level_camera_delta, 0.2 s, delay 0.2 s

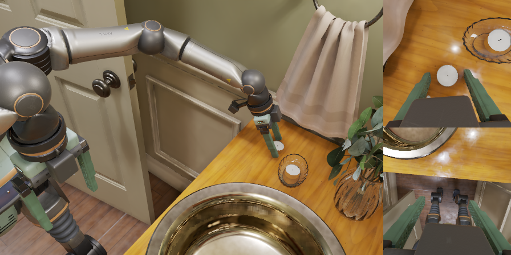R -197 482 314, 0 100 0, -61 0 -79, 80. L 246 760 691, 40 91 -12, -30 0 -95, 60. Camera 779, 0 71 71, 100 0 0

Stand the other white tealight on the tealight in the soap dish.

R500500500 L500500500500500500477
